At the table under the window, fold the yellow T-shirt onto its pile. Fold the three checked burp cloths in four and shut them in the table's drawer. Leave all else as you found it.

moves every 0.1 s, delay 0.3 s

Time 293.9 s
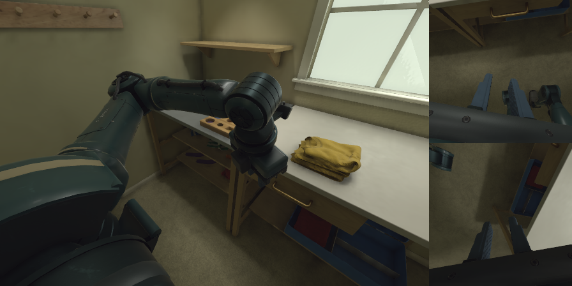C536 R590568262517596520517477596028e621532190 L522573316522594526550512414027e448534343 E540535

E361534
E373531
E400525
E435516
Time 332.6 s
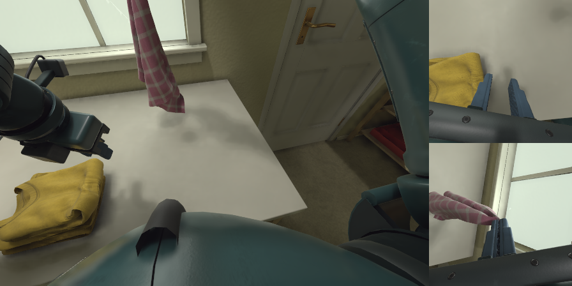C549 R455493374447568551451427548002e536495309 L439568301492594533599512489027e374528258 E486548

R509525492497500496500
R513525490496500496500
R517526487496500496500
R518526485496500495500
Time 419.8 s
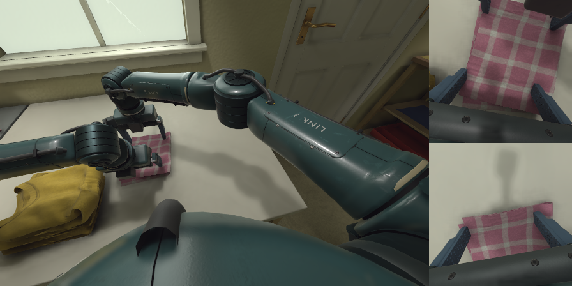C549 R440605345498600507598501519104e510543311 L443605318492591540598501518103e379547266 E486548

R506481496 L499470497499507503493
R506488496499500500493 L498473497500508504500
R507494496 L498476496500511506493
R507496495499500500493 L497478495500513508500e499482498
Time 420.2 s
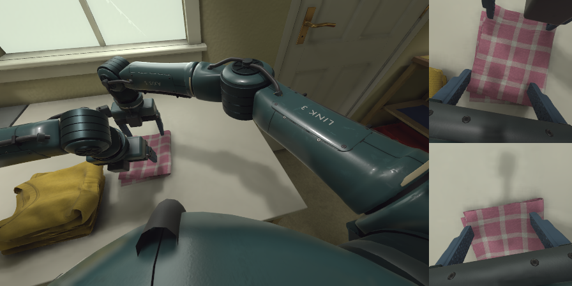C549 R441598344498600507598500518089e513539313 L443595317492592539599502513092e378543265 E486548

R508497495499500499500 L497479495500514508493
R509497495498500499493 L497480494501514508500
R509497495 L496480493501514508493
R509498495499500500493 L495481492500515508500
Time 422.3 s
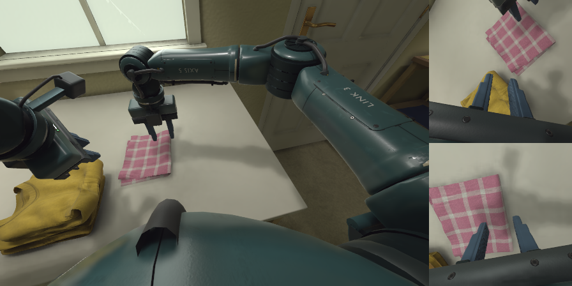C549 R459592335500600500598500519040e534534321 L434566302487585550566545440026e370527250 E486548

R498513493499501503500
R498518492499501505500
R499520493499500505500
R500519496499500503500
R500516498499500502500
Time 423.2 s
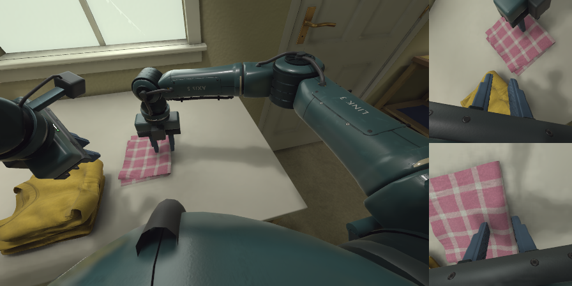C549 R458603331493600498598508517037e537541322 L434566302487585550566545440026e370527250 E486548

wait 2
R500500500
R500502500
R500503500
R500504499
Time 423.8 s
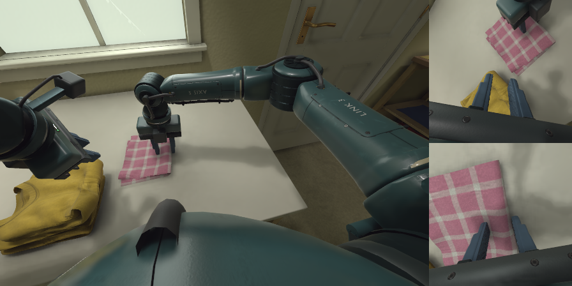C549 R458605331492600498598508517037e537542322 L434566302487585550566545440026e370527250 E486548

R499503499
R499504500
hold
hold
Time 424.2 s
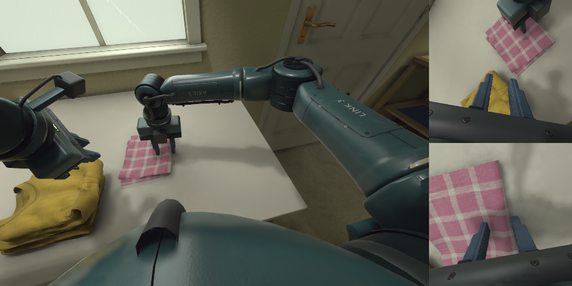C549 R458606331492600498598508517038e537543322 L434566302487585550566545440026e370527250 E486548

hold
R500504499500500501493
R500503500
hold
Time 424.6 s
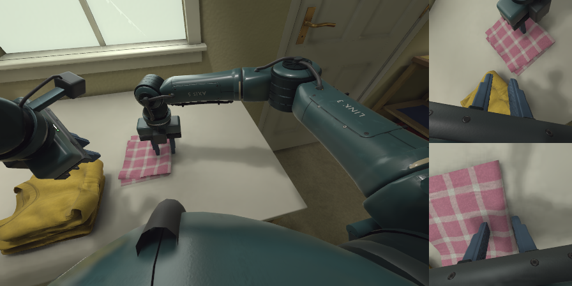C549 R458606331493600498598508517038e537543322 L434566302487585551566545440026e370527250 E486548

R499503499499500500493
hold
R500503500500500500493
hold
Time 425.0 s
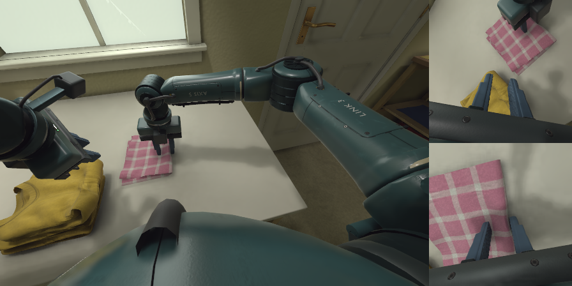C549 R458606331492600498598508517027e537542322 L434566302487585550566545440026e370527250 E486548

R501503500500500500493
hold
R501504500499500499495
hold
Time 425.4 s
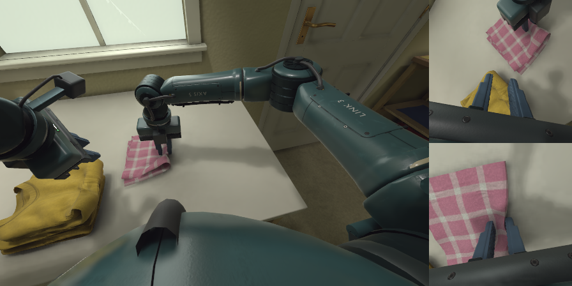C549 R458606331491600498598509517012e537543322 L434566302487585551566545440026e370527250 E486548

R501504500500500499497
hold
hold
R501503500
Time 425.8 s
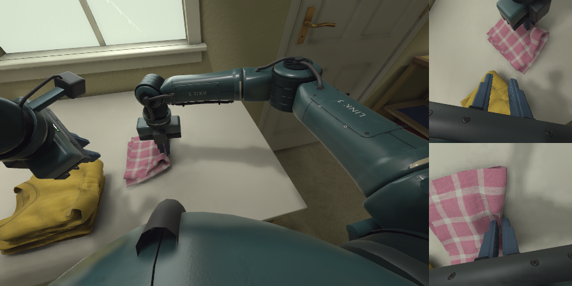C549 R458605331491600498598509517005e537543322 L434566302487585551566545440026e370527250 E486548

R501503500499500500497
hold
hold
R501504500500500499500
hold
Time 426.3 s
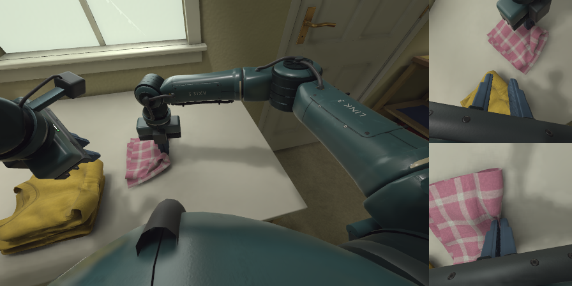C549 R458605331491600498598509517003e537543322 L434566302487585550566545440026e370527250 E486548

hold
hold
hold
R501503500
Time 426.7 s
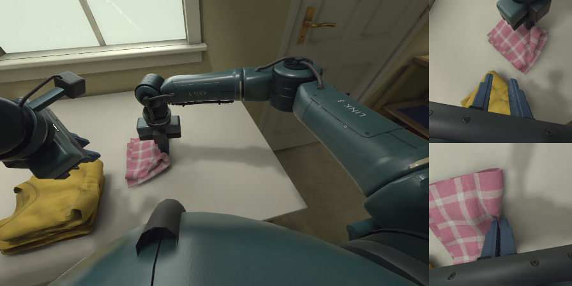C549 R458605331491600498598509518003e537543322 L434566302487585551566545440026e370527250 E486548

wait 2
R500497499
R499490499500500498500
R497482498
R496476498501500498500
R498473499501500498500
R499472500501500498500
R501473499500499498500
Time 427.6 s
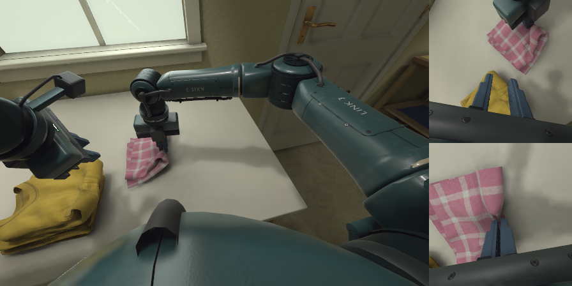C549 R457601331493600498598507518003e536540322 L434566302487585550566545440026e370527250 E486548

R502473497500499497500
R503472497
R503473496500500498500
R504474495501499498500
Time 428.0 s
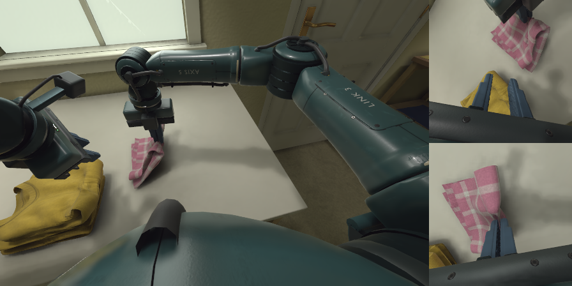C549 R457590330496600499598504518003e534534322 L434566302487585550566545440026e370527250 E486548

R505475494501499498500
R508477495501499498500
R510478497502499500500
R514479497503499500500
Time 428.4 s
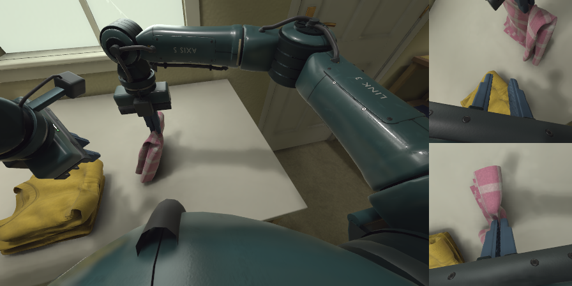C549 R458578328499600500598501519003e534527321 L434566302487585550566545440026e370527250 E486548

R518480497503499500500
R518482497502498500500
R517485498502498501500
R514489499
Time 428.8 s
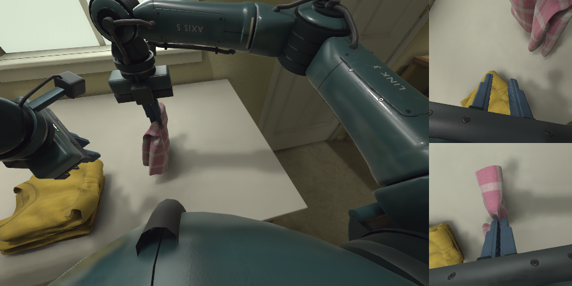C549 R462569327500600503598500521003e538522321 L434566302487585550566545440026e370527250 E486548

R510493499501500500500
R505497499
hold
hold
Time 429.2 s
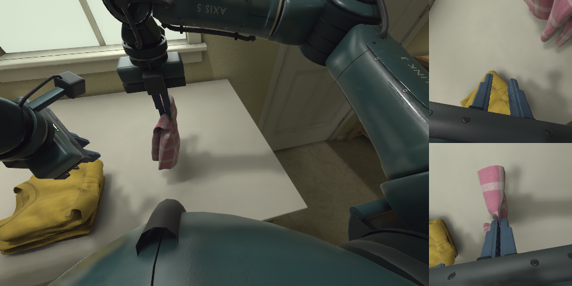C549 R469562326499600506597500523003e545518321 L434566302487585550566545440026e370527250 E486548

hold
hold
hold
hold
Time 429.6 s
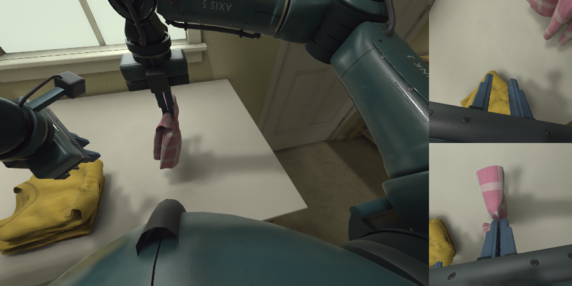C549 R471562325499600507597500523003e547518321 L434566302487585550566545440026e370527250 E486548

hold
hold
hold
hold
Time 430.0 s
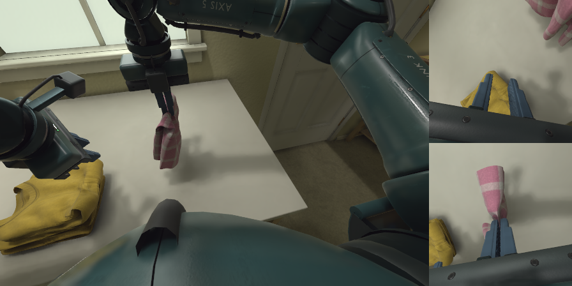C549 R471562325499600507597500523003e546518321 L434566302487585550566545440026e370527250 E486548

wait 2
B497502500
B491505500
B483509500
B476514501
B469518501
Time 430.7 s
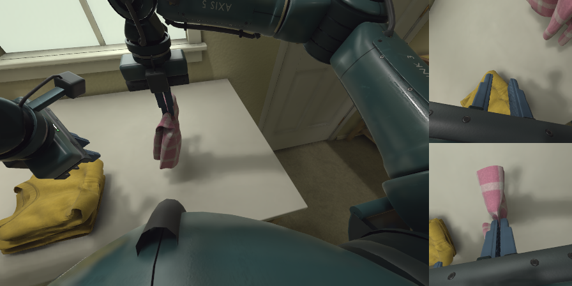C549 R471562325499600506597500523003e546518321 L434566302487585550566545440026e370527250 E486548

B462522501
B455525501
B450528501
B446531501
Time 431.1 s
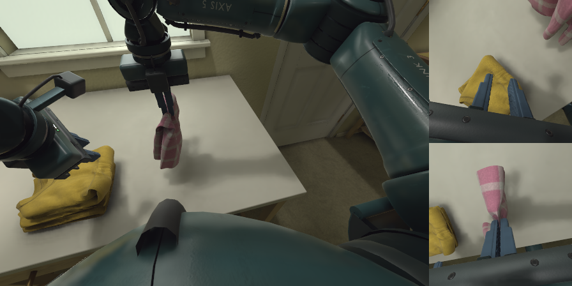C549 R471562325499600506597500523003e547518323 L434566302487585550566545440026e371527252 E486548

B442533501
B439534502
B438535502
B438535502
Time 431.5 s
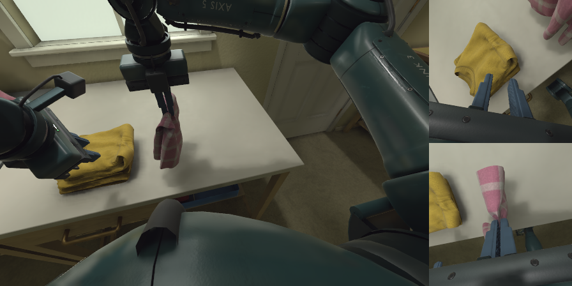C549 R471562325499600507597500523003e547518324 L434566302487585550566545440026e371527254 E486548

B438535501
B439534501
B442533501
B446531502
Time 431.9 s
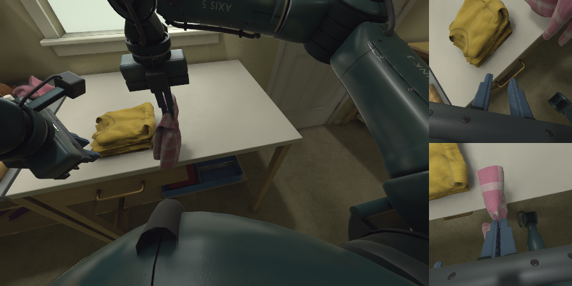C549 R471562325499600507597499523003e548518324 L434566302487585550566545440026e371527254 E486548

B450529502
B455525501
B460522500
B467518501
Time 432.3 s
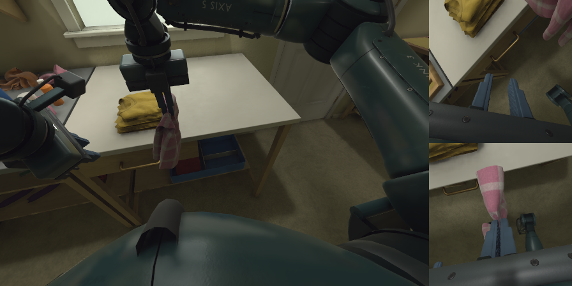C549 R471562325499600507597499523003e547518324 L434566302487585551566545440026e371527253 E486548

B475514501
B483510501
B490506500
hold
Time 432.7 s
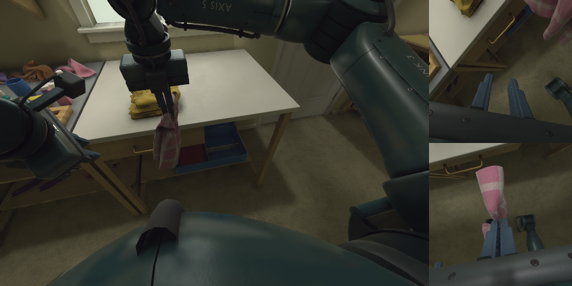C549 R471562325499600507597499523003e547518323 L434566302487585551566545440026e371527252 E486548

hold
hold
hold
hold
